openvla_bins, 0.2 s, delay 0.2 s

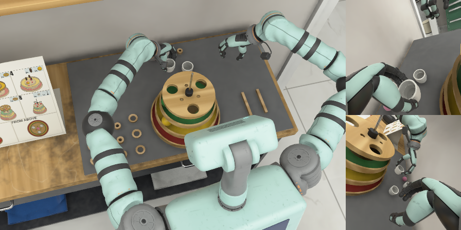R 200 -203 1280, -5 45 89, -96 -27 8, 37, tips 13 14 105, 20 64 105, 5 64 105. L -14 -186 1338, 18 54 82, -46 79 -41, 37, tips 13 -11 104, 20 -62 105, 5 -61 105. Base. Camera 1226, 5 -45 -89

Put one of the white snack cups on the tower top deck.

128 128 128 128 128 128 118 128 128 128 128 128 128 128 128 128 130 130 93 128 128 128 72 128 128 128 128 128 128 128 128 128 128 128 128
